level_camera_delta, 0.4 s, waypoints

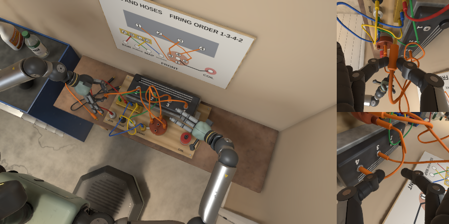R 75 1063 296, -63 44 64, -57 -82 0, 26, tips 0 -22 145, 23 103 129, 0 21 147, -23 100 131. L -295 1031 399, 63 77 -13, 33 -11 94, 7, tips 0 13 143, 23 -87 142, 0 -11 146, -23 -78 145. Base. Camera 1309, 0 96 29, 100 0 0

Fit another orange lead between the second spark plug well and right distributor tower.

R504496531490520523499t500500499i500499501m500500500r500503497 L500500500500500500493t500465478i500497498m500553444r500499499 B500500500
